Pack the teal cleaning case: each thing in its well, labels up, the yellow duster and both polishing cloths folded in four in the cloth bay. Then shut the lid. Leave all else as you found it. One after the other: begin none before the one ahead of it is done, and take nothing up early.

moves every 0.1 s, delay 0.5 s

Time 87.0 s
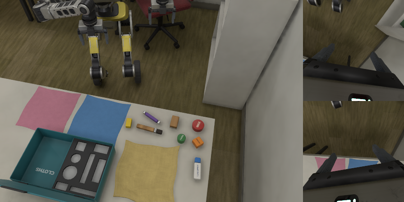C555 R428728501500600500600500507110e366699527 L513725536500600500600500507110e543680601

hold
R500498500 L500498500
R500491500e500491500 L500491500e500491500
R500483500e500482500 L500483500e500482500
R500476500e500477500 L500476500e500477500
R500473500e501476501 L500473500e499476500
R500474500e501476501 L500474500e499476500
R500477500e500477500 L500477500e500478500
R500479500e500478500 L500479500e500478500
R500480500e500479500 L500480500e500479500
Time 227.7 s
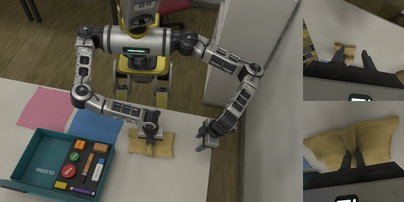C555 R498779384500600500599500487012e430704401 L547750370466594504487499401051e603706429

hold
R500503500501500500500
hold
hold
hold
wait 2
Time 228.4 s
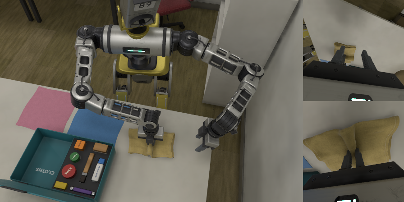C555 R498779385500600499599500488012e430704401 L547750370466594504487499401051e603706429

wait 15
R499499501
R499496501
R499492500500500500504
R500489500
R500486500
R500485500
R500484500
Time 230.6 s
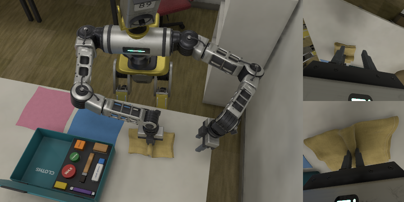C555 R497778385500600500599500488012e430704401 L547750370466594504487499401051e603706429

R500484500
R500484500
R500484500
R500484500
R500484500
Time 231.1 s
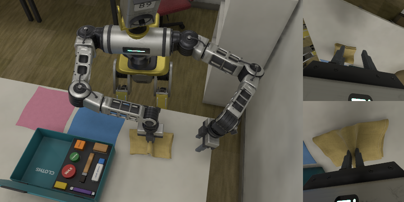C555 R497771385500600500599500488011e429700401 L547750370466594504487499401051e603706429

R500484500
R500484500
R500485500
R500484500
R500484500
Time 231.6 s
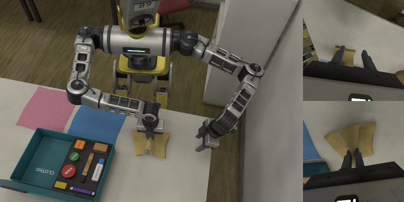C555 R497762385500600500599500488011e428695401 L547750370466594504487499401051e603706429

R500484500
R499484500
R499484500
R499485499
R498484499
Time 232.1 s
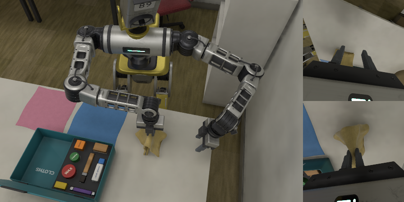C555 R497754385500600500599500487011e427691401 L547750370466594504487499401051e603706429

R497483499
R496481499
R495479499
R495479499
R495480499501500500500
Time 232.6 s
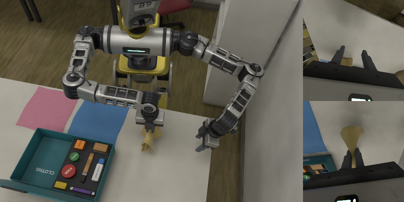C555 R497745384500600500599500488011e427687401 L547750370466594504487499401051e603706429

R495482499
R495484499
R496485499
R497488499
R497490499
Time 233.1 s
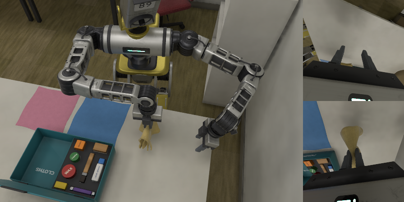C555 R494735384500600500599500487011e425683402 L547750370466594504487499401051e603706429

R498492499
R499494499
R499497500
hold
hold
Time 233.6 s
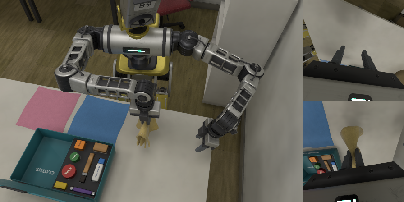C555 R492727383500600501599500487011e423679403 L547750370466594504487499401051e603706429

hold
hold
hold
hold
R501500501
hold
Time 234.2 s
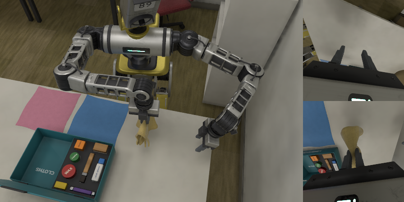C555 R492726383500600500599500487011e423678403 L547750370466594504487499401051e603706429

hold
hold
hold
hold
hold
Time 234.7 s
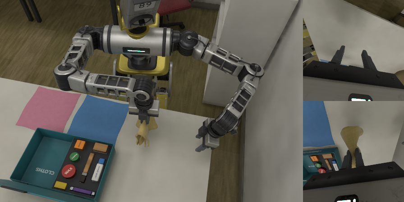C555 R492726384500600501599500487011e423678403 L547750370466594504487499401051e603706429

hold
R497500500500502499500
R493500500500503499500
R490500499500505500500
R488499499500506500500
R486499500500507500500
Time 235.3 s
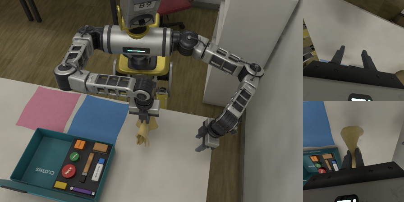C555 R492726384500600501599500487011e423678403 L547750370466594504487499401051e603706429

R484499499500508500504
R481499499500509500500e483496505
R479499499500510500500
R477498499500511500500
R475498499500512500500
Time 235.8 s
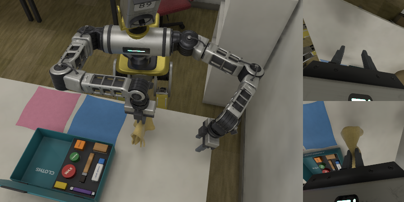C555 R486725383500600500598500478010e417678404 L547750370466594504487499401051e603706429

R474499499500513500500
R474499499500513501500
R474498499500513501500
R474498499500513500500
R474498499500513500500
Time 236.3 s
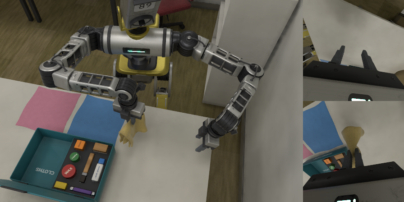C555 R475725383501600500592499460010e407677407 L547750370466594504487499401051e603707429

R474499499500512500500
R474499499500512500500
R473499499500513500500
R473499499500513500500
R473499499500513500500e482498514
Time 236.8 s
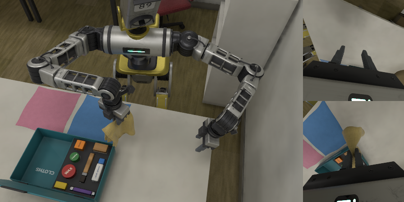C555 R463724382500600500581499442010e398677411 L547750370466594504487499401051e603707429

R473499498500513500500 Le500497499
R473499499500513500500
R473500499500513501500
R472500499500512501500 L501500500
R472500498500512500500
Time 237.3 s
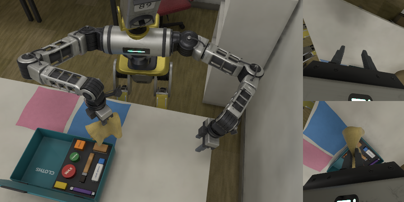C555 R447724382501600499564499423010e385677418 L547750370466594504487499401051e603707429

R472500498500513500500
R472501499500513500500
R471501499500513500500
R471501498500513500500
R471501498500513500500
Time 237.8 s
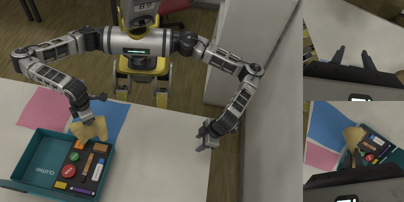C555 R432723381500600499545499411010e376679426 L547750370466594504487499401051e603706429

R471501498500513500500
R470501499500512500500e491501513
R470501499501512500500e491501514
R471501498500513500500e492503512
R472502498500513501500e493503511
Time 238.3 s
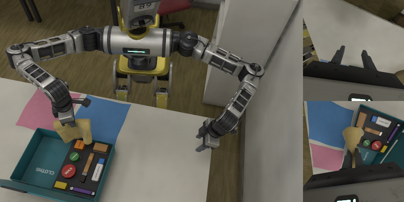C555 R417724380500600499523499403010e369681433 L547750370466594504487499401051e603706429

R472502499500512501500
R474501499500511500500
R477501498500510500500
R480501498500509500500
R483501499500508500500
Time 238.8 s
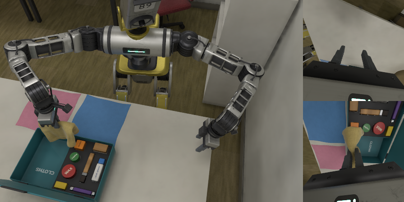C555 R401725379500600500500500400010e364683440 L547750370466594504487499401051e603706429

R485500500500506500500
R487500500500505500500
R491500499500504500500
R494501499500503500500
R496501500500502501500
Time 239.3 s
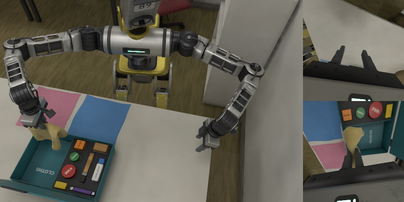C555 R390725379501600500483500401010e362684444 L547750370466594504487499401051e603706429

hold
hold
R501499500
hold
hold
